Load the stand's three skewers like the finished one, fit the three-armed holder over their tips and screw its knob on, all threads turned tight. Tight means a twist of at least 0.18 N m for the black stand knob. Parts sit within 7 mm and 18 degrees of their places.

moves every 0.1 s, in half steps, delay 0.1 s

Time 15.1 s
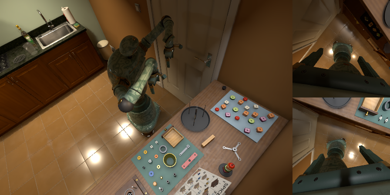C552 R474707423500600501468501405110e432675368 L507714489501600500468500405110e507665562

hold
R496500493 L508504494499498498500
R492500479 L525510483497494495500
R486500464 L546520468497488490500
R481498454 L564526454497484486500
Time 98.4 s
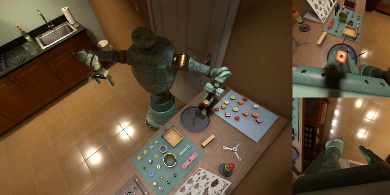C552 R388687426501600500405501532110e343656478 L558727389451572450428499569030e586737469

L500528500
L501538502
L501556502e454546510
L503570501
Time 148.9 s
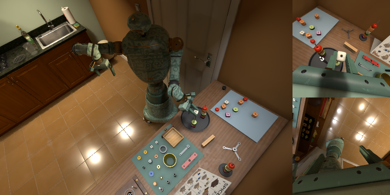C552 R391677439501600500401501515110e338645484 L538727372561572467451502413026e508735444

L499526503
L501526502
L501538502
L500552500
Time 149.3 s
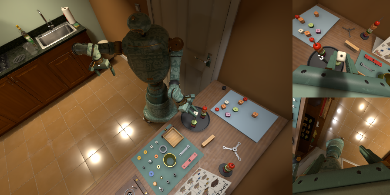C552 R391677439501600500401501515110e338645484 L538733372561572467451502413026e509738446

L498574501e528530533
L501586502
L501588502
L501572502
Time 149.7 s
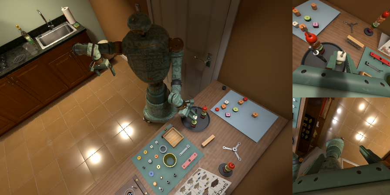C552 R391677439501600500401501515110e338645484 L538749373561572467451502413026e514743452

L498552501
L498534501498500501514
L501518502
L501506502500500500500
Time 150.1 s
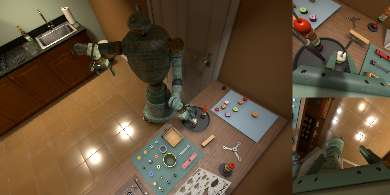C552 R391677439501600500401501515110e338645484 L538759373561572467451501413040e517746457

hold
hold
hold
L488482508
L474462515e479498499
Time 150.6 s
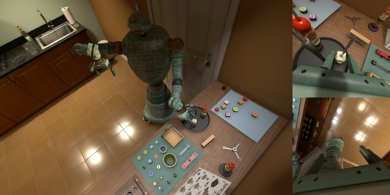C552 R391677439501600500401501515110e338645484 L538759373561572467451501413040e517746457

L463438519499500498500
L463420516498502496500
L480402510498506496500
L505396502498510496497
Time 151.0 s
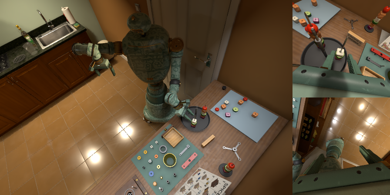C552 R391677439501600500401501515110e338645484 L532748376562571466450501413040e510745456

L542408499500520500500e517480467
L573434499502528504500e547488474
L596462503503532505500e568498488
L605488507505532506500e576506500
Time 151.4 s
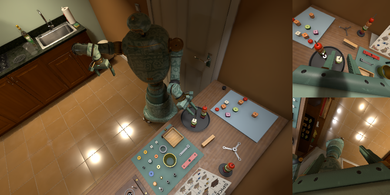C552 R391678438501600500401501515110e338645484 L538730376556571458439501421037e512741450

L603512513507532505500e580512516
L601526518506530504500e582516530
L598536525504528504500e584518542
L594544531504526503500
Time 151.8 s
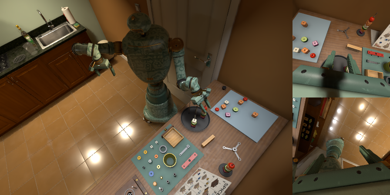C552 R391677438501600500401501515110e338645484 L560731378542576450422501437037e528743452

L587550534501526502500
L582556539501524502500
L576562544500522500500
L572566549499520498500
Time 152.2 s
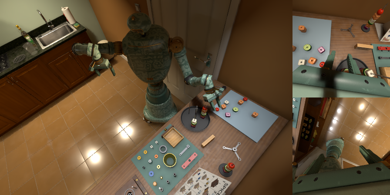C552 R391677439501600500401501515110e338645484 L579742385530578444412500452037e545747466

L564568551496518497500
L559572555495516498500
L551572557492514497500
L544566556492510497500
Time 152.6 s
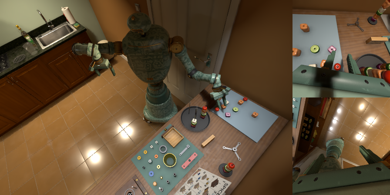C552 R391677439501600500401501515110e338645484 L593756395522576439406499465037e554749486

L532552545494508496500
L521536532496506497500
L510518515497502499500
L503506505
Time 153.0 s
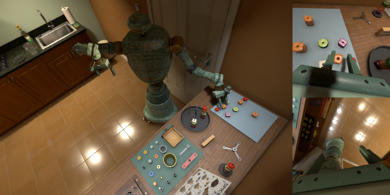C552 R391677439501600500401501515110e338645484 L600767404520573435404500471037e554750499

hold
hold
L500500500
hold
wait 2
